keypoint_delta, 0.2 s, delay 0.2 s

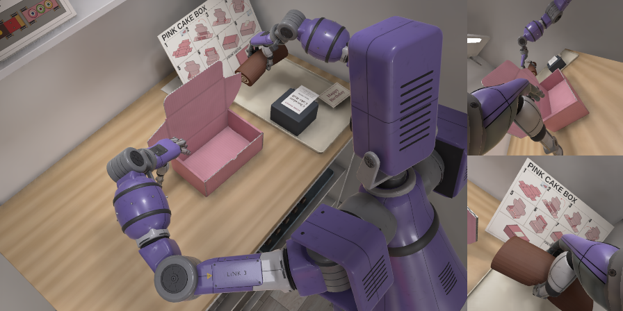R 69 1037 1170, 0 100 0, -74 0 67, 53, tips 16 11 125, 21 80 125, 4 79 125, -12 76 122. L -191 1012 717, 0 97 24, -60 19 -78, 96, tips 15 12 123, 21 -106 124, 4 -106 125, -12 -107 121. Base. Camera 1178, -2 80 60, 100 2 0

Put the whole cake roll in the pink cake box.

R551497445488500510510500490t500505500i500499500m500500500r500498500 L501500500502499503496501496t500500500i500500500m500499499r500500500 B500500500
